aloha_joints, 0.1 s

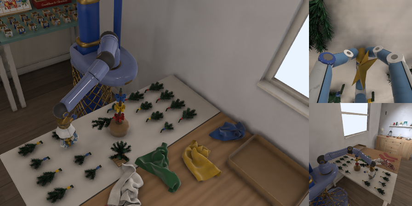R joints 34 72 -47 67 53 64 -87, 381 -484 24, 0 4 -100, 100 5 0, 15, tips 0 -14 146, 16 9 146, -12 7 146. Torso joints 522. Base. Camera 1249 -849 1211, -48 55 -68, 67 74 13
[0.589, 1.263, -0.819, 1.162, 0.919, 1.113, -1.510, 0.10, 0.000, -0.014, 0.146, 0.016, 0.009, 0.146, -0.012, 0.007, 0.146, 0.522, 0.000, 0.000, 0.000]

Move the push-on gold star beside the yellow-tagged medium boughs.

[0.584, 1.267, -0.816, 1.174, 0.924, 1.089, -1.514, 0.00, 0.000, -0.002, 0.140, -0.001, -0.001, 0.136, 0.003, 0.001, 0.137, 0.522, 0.000, 0.000, 0.000]
